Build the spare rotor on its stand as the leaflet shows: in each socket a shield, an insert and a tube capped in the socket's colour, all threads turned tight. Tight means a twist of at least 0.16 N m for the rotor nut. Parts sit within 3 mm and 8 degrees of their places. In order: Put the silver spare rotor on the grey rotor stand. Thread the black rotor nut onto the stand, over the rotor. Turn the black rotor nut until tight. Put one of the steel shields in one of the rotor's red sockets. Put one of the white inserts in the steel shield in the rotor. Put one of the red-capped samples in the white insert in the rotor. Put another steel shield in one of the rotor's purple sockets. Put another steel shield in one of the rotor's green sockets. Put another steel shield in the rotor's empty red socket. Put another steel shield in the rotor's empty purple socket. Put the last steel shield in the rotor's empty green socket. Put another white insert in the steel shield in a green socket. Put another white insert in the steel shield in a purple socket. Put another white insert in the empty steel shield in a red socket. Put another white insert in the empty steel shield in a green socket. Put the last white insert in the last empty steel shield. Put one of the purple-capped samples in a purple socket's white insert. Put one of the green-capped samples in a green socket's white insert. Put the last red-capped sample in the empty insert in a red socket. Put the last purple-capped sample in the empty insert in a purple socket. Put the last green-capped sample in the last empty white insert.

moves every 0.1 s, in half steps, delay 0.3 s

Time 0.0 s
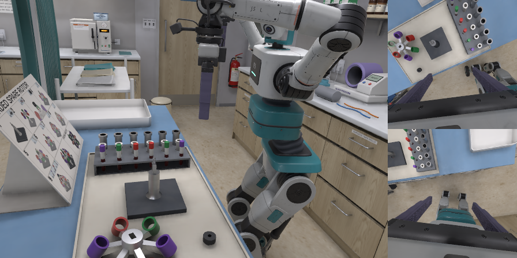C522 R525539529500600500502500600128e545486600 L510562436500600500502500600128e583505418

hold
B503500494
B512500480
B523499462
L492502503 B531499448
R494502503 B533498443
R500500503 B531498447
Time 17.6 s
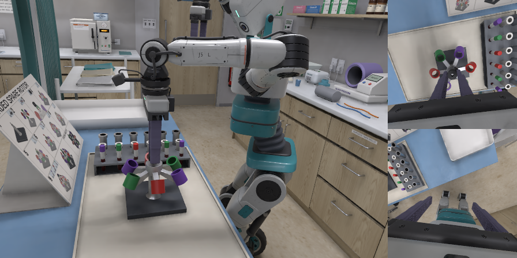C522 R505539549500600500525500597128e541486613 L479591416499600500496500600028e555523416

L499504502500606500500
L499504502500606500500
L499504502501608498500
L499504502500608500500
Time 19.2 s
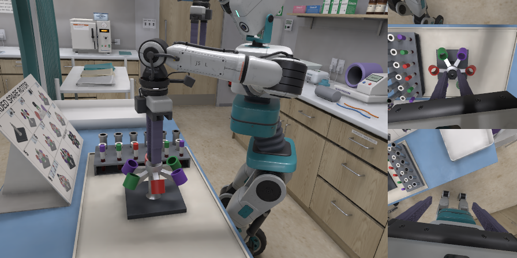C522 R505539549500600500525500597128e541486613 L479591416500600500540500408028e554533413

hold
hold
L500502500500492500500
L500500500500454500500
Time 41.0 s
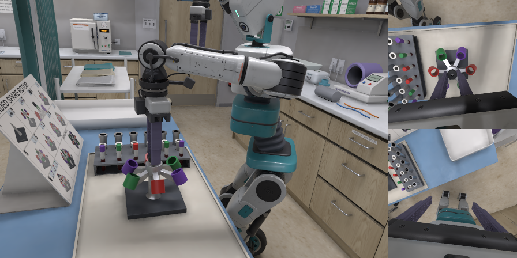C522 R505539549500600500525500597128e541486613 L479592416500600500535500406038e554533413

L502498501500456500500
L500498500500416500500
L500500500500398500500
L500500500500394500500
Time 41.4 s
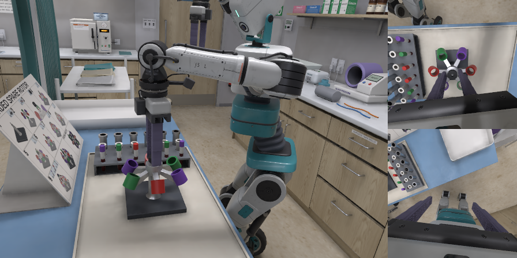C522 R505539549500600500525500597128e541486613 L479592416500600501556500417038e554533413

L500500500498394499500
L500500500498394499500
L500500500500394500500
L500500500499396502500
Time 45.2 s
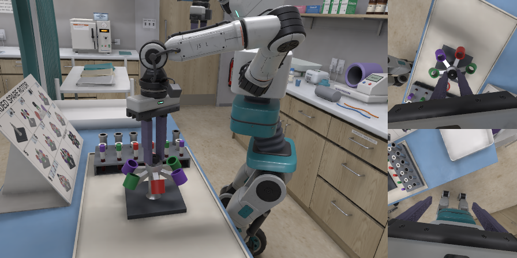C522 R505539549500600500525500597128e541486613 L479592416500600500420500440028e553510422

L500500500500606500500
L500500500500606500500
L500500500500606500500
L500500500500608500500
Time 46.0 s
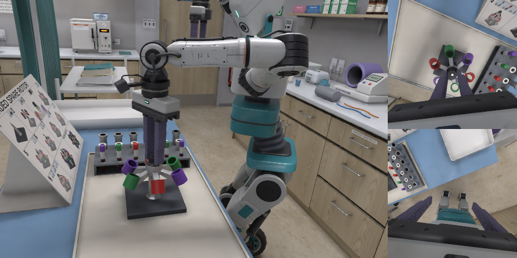C522 R505539549500600500525500597128e541486613 L479592416499600500445500583028e555522416

L499500502500608500500
L500500500500608500500
L499500502501606498500
L499500502500606500500
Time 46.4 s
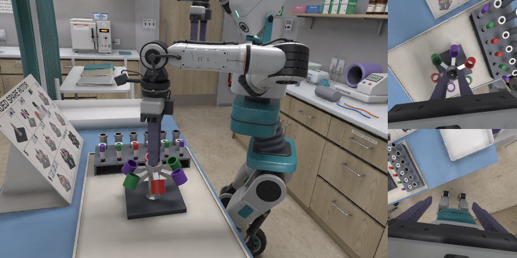C522 R505539549500600500525500597128e541486613 L479592416499600500522500598028e555526415

L499500502500608500500
L499500502500608500500
L499500502500606500500
L499500502500598500500
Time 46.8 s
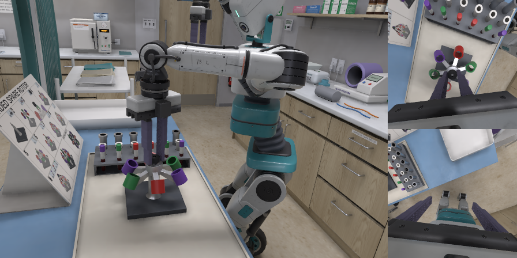C522 R505539549500600500525500597128e541486613 L479592416500600500591500541028e554529414

L499500502500590500500
L500500500500578500500
L500500500500564500500
L500500500500538500500
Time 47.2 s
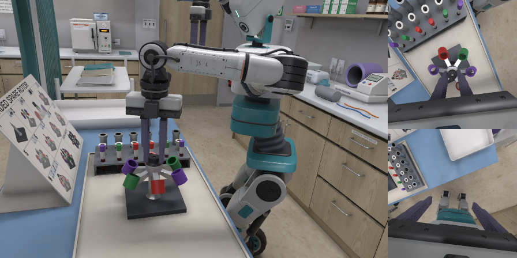C522 R505539549500600500525500597128e541486613 L479592416500600500595500470030e554532413

hold
hold
L500500500500502500512
hold
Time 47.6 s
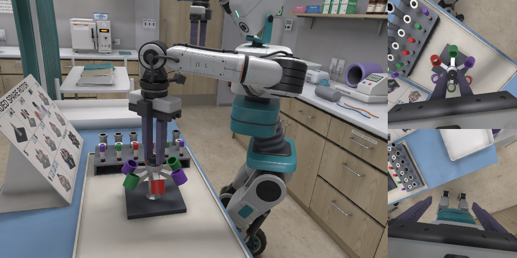C522 R505539549500600500525500597128e541486613 L479592416500600500583500444028e554532413

hold
hold
hold
hold
L500496500
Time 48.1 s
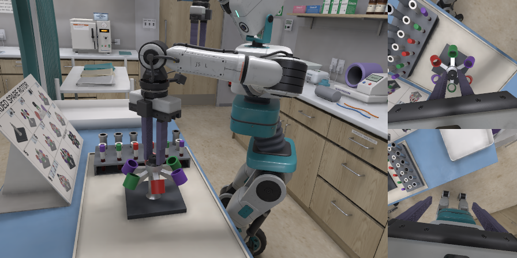C522 R505539549500600500525500597128e541486613 L479592416500600500582500443040e554532413

L501478503
L501462513500496500500
L506472546500484500500
L512490583500472500500
L514500601500466500500
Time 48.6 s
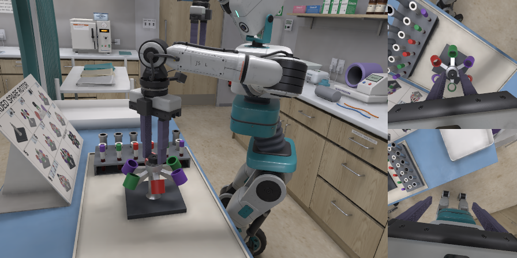C522 R505539549500600500525500597128e541486613 L480589416500600500582500443040e554532413

L515504604501464498500
L516506607501464498500
L516508607503464499500
L516508607503464499500
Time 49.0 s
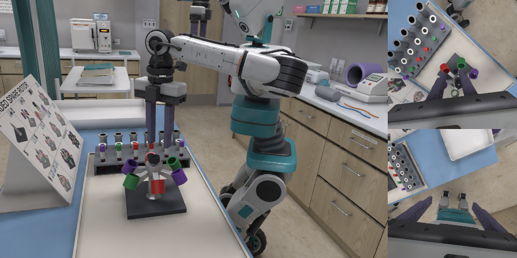C522 R505539549500600500525500597128e541486613 L482586434500600500592500462040e553532413

L514506606503464499500
L515506604501466498500
L514508601501466498500
L513510600503464499500e377600541
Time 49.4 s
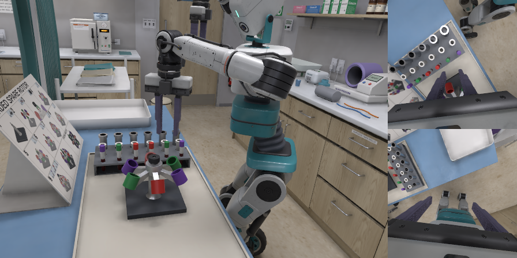C522 R505539549500600500525500597128e541486613 L486588457500600500599500489040e542537413

L511514595502466501500e399556548
L510522567500472500500e443512530
L505532536501480498500e484500507
L503524514503490499500e504496498
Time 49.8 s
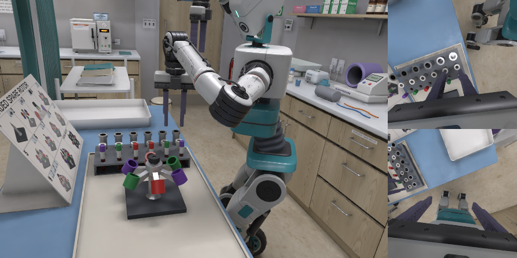C522 R505539549500600500525500597128e541486613 L489590482499600500598501518040e517556421

L501510503
hold
L500500500
L500500500
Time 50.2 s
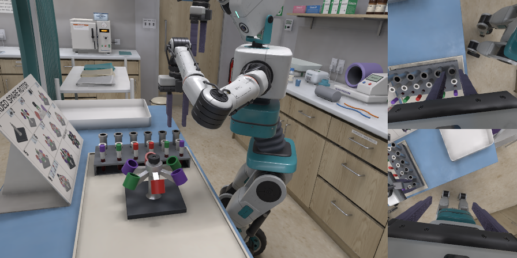C522 R505539549500600500525500597128e541486613 L490595487500600500596500527040e515556422

L500510500
L500524500
L500528500
L500526500
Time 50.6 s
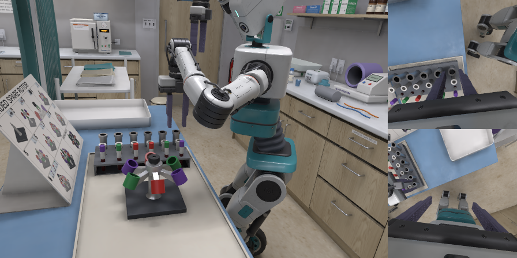C522 R505539549500600500525500597128e541486613 L490596487500600501596500527040e516556421

L500516500
hold
hold
L500500500500500500460
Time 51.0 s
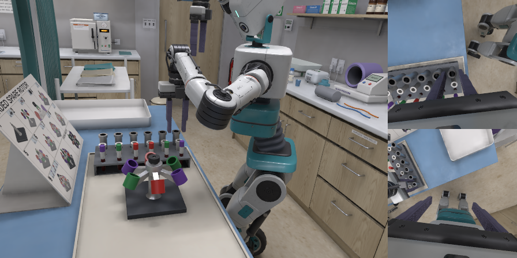C522 R505539549500600500525500597128e541486613 L490601487500600501596500527040e518556420

hold
hold
hold
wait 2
L500498500
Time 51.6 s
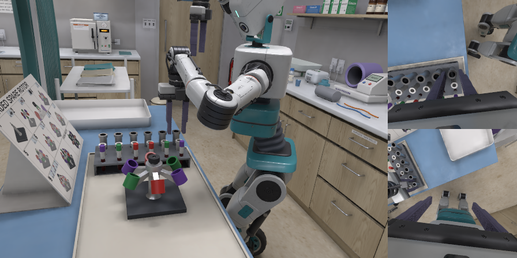C522 R505539549500600500525500597128e541486613 L490601487500600500596500527029e518556420

L500478500
L500456500
L500444500e477490514
L500440500e477480514
L498440499e479470511
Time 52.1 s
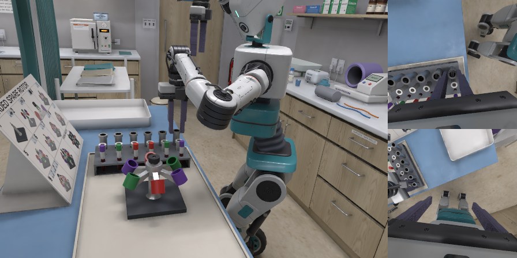C522 R505539549500600500525500597128e541486613 L490598487500600501596500527029e516556421

Re501504498 L498446496498500499500e492460505
L499456487497498498500e506456499
L498462480497498498500e516454493
L498466477496500500500e520458491
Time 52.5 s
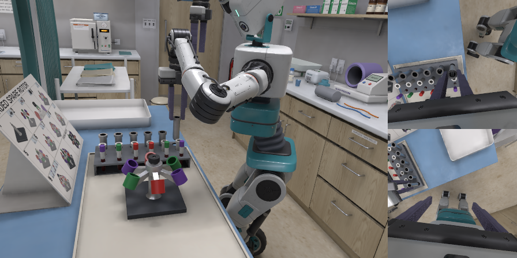C522 R505539549500600500525500597128e541486613 L490584486500600500596500526029e512550423

L497466479e520458494
L494470475496500500500e523460493
L495480464494500498500e528464494
L494488456491500499500e532470490
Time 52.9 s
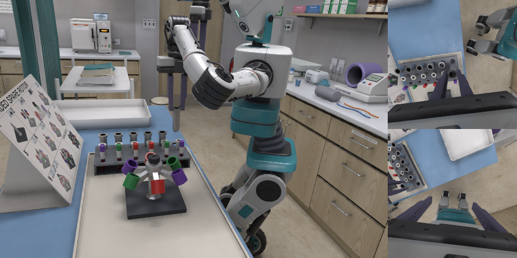C522 R505539549500600500525500597128e541486613 L489577482501600497596500527029e516540422

L495490455491500499500e535472489
L495492455489500498500e531474491
L493492451489500498500e532472494
L494494461492500497500e524478496
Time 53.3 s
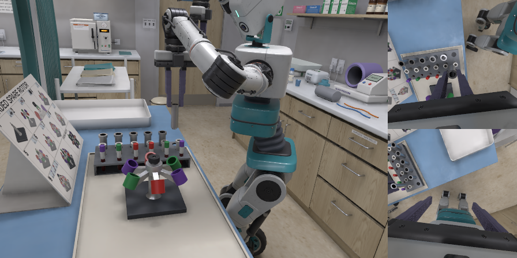C522 R505539549500600500525500597128e541486613 L488572473502600492596500527029e523533419

L497498482
L500500496497500501500
hold
hold
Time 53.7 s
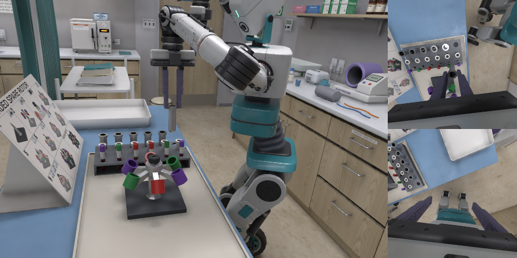C522 R505539549500600500525500597128e541486613 L487571465504599487596499527029e528530418

hold
L499500502
hold
L498500503502502501500
L494502506503504502500
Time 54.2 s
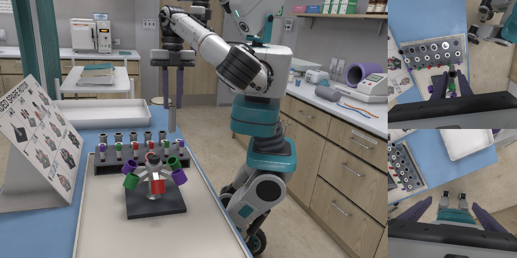C522 R505539549500600500525500597128e541486613 L487571465504599486596500527029e528530418

L491504506503504502500e492510502
L490504508503504502500e491516499
L490504508505506503500e494516498
L487504509507508504500e495518497
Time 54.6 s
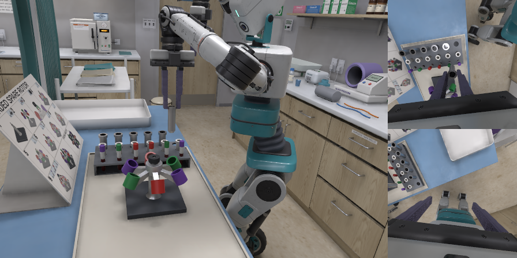C522 R505539549500600500525500597128e541486613 L486572466502599488597501525029e527531418

L487504506507508504500e495522497
L486506503507506504500e495526497
L485506502508506505500e499530494
L485506498511506505500e504530493
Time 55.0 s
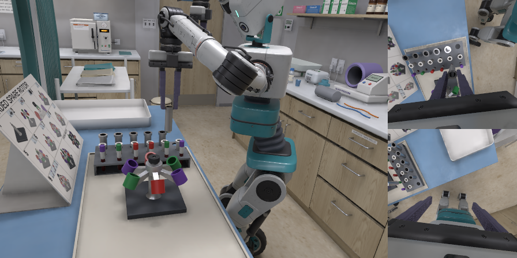C522 R505539549500600500525500597128e541486613 L484573468500600492598502520029e526535418

L486504491511504505500e511532490
L487504487510504506500e513530491
L487504480510502506500e518530490
L487502473513500506500
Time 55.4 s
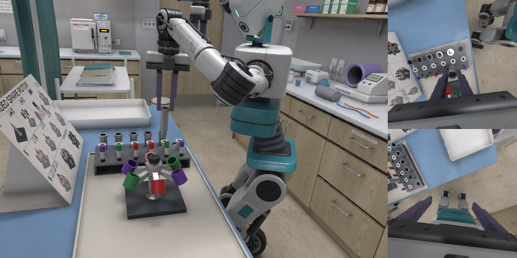C522 R505539549500600500525500597128e541486613 L480574468496600499599504516029e526541417

L488500466513500506500
Re498500499 L491498461512498507500e535522489
L494496456512496507500e542516486
Re499500502 L496492446512496507500e552510488
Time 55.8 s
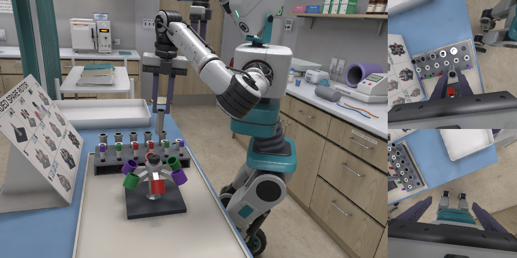C522 R505539549500600500525500597128e541486613 L477575463491599509599507516029e532549414

Re499502502 L498488442512496507500e551502490
Re500502500 L501486446510494506500e549496493
Re501500498 L501480446510494506500e548490495
Re499500497 L505476444510494506500e547482497
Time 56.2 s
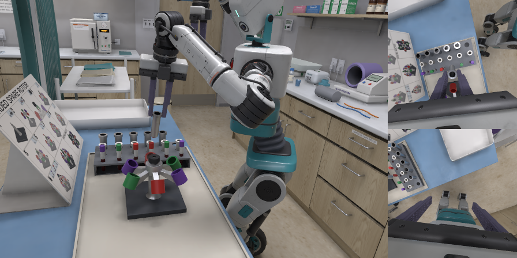C522 R505539549500600500525500597128e541486613 L476574451485597519598511519029e542551412

L506474445510494506500e548476499
L507470448509494508500e542472501
L507466452509494508500e534468502
L507462455508496505500e528466504
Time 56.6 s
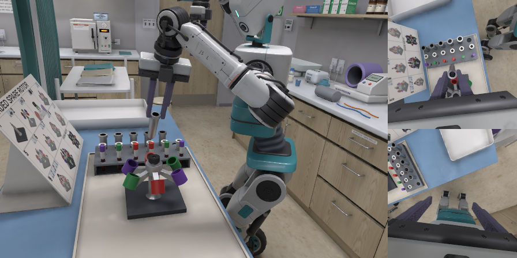C522 R505539549500600500525500597128e541486613 L477569439480594526596514524029e552547411

L507460459508498505500e523466505
L506458464508498505500e517464506
L505458470507498507500e515464507
L503458476506498506500e506468506
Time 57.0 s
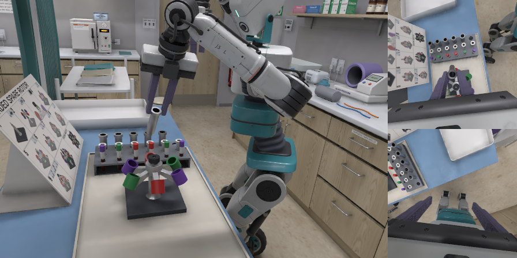C522 R505539549500600500525500597128e541486613 L478562430475592531595516528029e558540412

L503462481505498503500e501474506
L501468484505500503500e495478504
L500472488e495482504
L500478493503500502500e498486503
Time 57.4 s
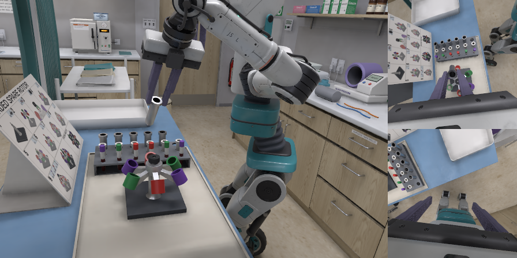C522 R505539549500600500525500597128e541486613 L479552423471589536594518530029e560533413

L499484497503500502500e501492503
L499490497e499494502
hold
L500498500
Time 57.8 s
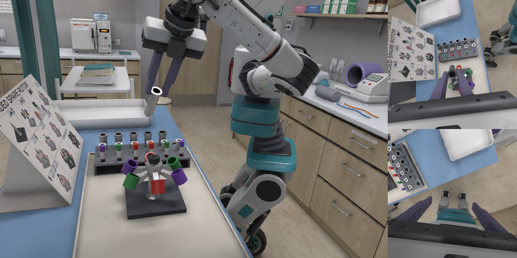C522 R505539549500600500525500597128e541486613 L479547421470587538593519530029e559530414

hold
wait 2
R500508500e503508499 L500508500e500508500
R500524500e503524499 L500524500e500524500
R500540500e500538500 L500538500e500538500
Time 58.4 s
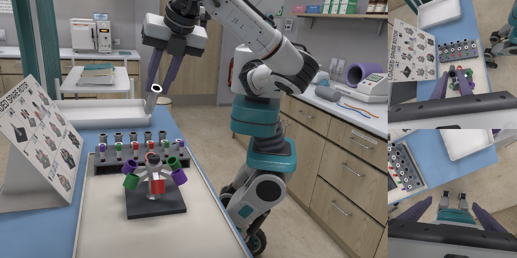C522 R505539549500600500525500597128e541486613 L479546421470587539593519530029e559529414

R500550500e498544503 L500548500e503546499
R500550500e498544503 L500550500e504546498
R500544500e499542502 L502544501e503542499
R500540500e500540500 L502540501e500540500
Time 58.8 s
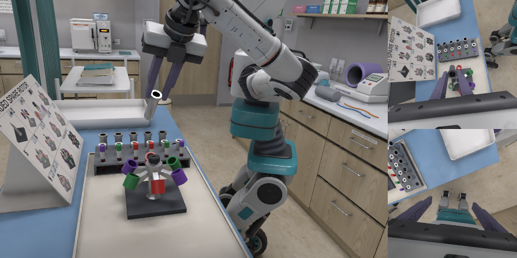C522 R505547549500600500525500597128e541493614 L479554421470587539593519530029e560537414

R500530500e502538497 L500530500e497536501
R500516500e503526495 L500516500e494524501
hold
L500498500
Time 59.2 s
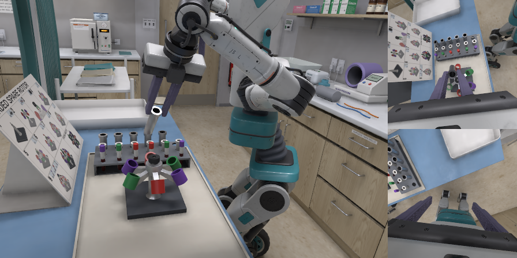C522 R505555549500600500525500597128e541502614 L479562421470587539593519530029e560546414

hold
hold
L499518494507504493500e492494502
L497536489511506483500e478484505
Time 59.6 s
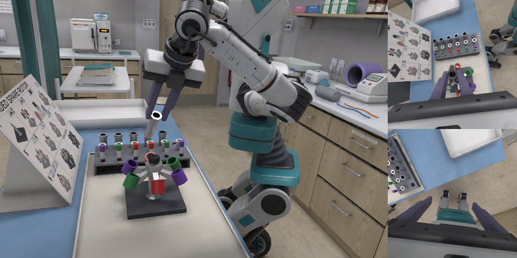C522 R505556549500600500525500597128e541503613 L479563421470587539593519530029e559547414

R500500500 L496550488513506480500e469482504
L496556491511506479500e466494502
L497548501507504485500e475502498
L496534510
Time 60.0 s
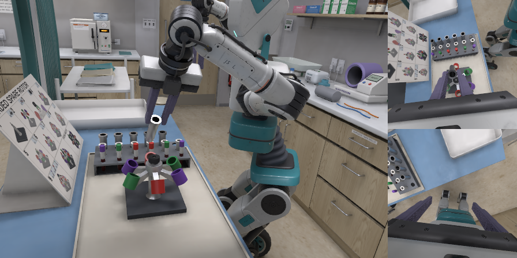C522 R505557549500600500525500597128e541503613 L479569419478587544595510528029e555544415

L497518508500500500500
hold
hold
hold
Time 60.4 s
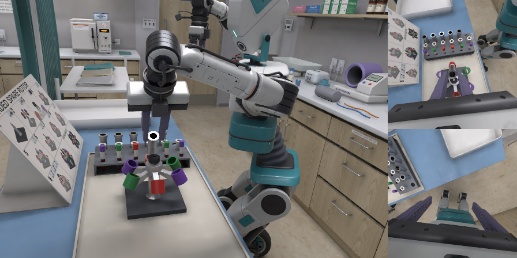C522 R505556549500600500525500597128e541503613 L478578420487586549597500526029e552545414

L501502503
L500508504
L497514508
L496522514
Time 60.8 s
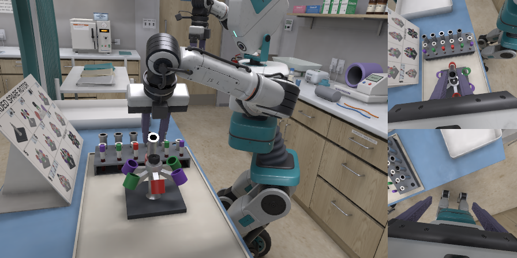C522 R505556549500600500525500597128e541503613 L478579420487586549597500526029e552545414

L494536520
L493548526
L492554531
L492552531
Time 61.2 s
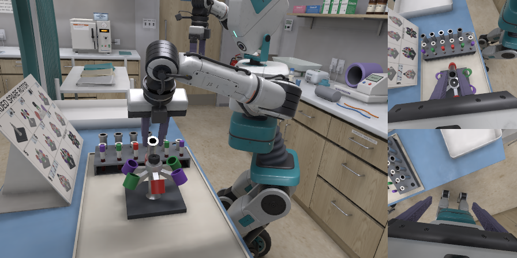C522 R505556549500600500525500597128e541503613 L477584423487586549597500526029e554546414

L495540523
L496526514
L497514508
hold
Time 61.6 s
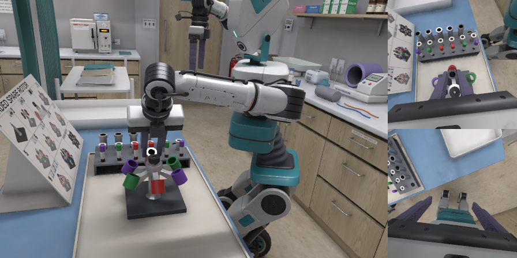C522 R505556549500600500525500597128e541503613 L475596430487586549597500526029e557548414

hold
L500500500501500498511
hold
hold
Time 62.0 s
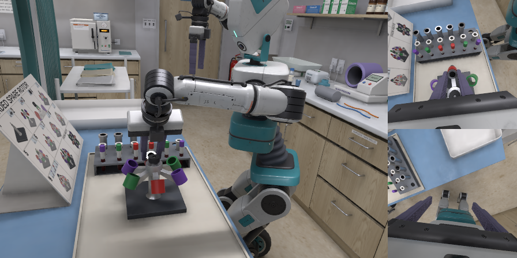C522 R505556549500600500525500597128e541503613 L475597430487586549597500526029e557548414

hold
hold
hold
L500498500
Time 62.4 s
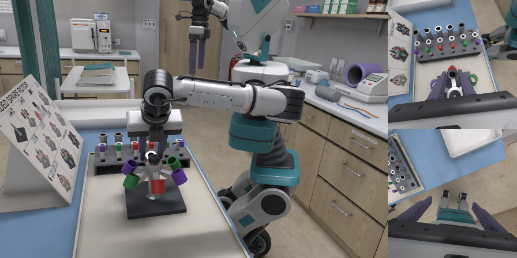C522 R505556549500600500525500597128e541503613 L475597430487586549597499526040e556548413

L502480497
L506460499497500501500e502486504
L516460527489500498500
L527472559480500494500
L531490579475500494500
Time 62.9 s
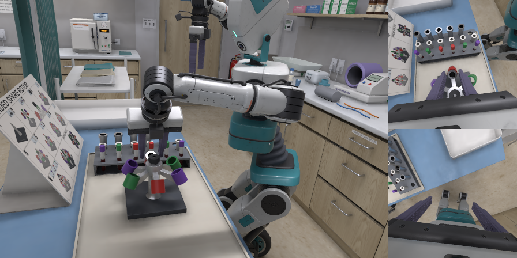C522 R505556549500600500525500597128e541503613 L476592430487586549597500526040e557547414

L531504586474500493500
L531510590475500491500e501468513
L531512590476500492500e490466512
L532512591476500492500e474468512
